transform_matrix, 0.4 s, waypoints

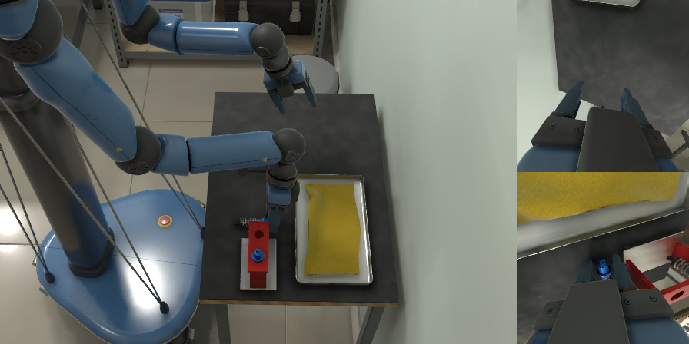R 463 -127 22, -10 -26 -96, 11 -96 25, 36. L 490 157 120, 34 4 -94, -93 -11 -34, 70. Base. Camera 539 -929 1335, -8 58 -81, 99 13 0
right matrix: 0.988 0.114 -0.105 0.463 0.083 -0.962 -0.260 -0.127 -0.130 0.248 -0.960 0.022; gripper: 0.036
left matrix: 0.119 -0.933 0.340 0.490 -0.993 -0.111 0.042 0.157 -0.001 -0.342 -0.940 0.120; gripper: 0.070
base: 0.000 0.000 0.000

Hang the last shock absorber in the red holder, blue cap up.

right matrix: 0.988 0.114 -0.104 0.464 0.084 -0.962 -0.259 -0.127 -0.129 0.248 -0.960 0.022; gripper: 0.000
